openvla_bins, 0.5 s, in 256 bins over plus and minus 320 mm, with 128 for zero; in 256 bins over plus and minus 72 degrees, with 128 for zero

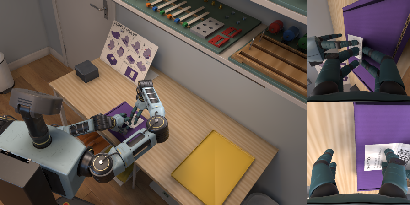R -69 71 1516, -12 70 71, -70 45 -56, 112, tips 19 -66 131, 19 67 131, -19 67 131, -19 -66 131. L -145 108 1442, 47 6 88, -51 83 22, 5, tips 18 15 129, 19 -6 128, -19 -7 128, -19 12 129. Base. Camera 2031, 8 -68 -73

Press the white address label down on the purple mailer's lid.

128 128 128 128 128 128 231 128 128 128 128 127 128 128 128 128 128 128 128 125 131 126 114 116 137 22 128 129 129 128 127 129 128 127 129 128 129 129 128 128 128
